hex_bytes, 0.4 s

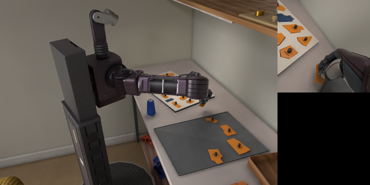R 302 717 1124, 1 100 0, 84 -1 54, 3, tips 12 31 104, 20 46 105, 5 48 105, -9 34 48, -18 34 43. Base. Camera 782, -4 49 87, 100 8 0

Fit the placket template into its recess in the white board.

C1A65880380F806A95FFF800800800800800800800800800800800800800800800800800800
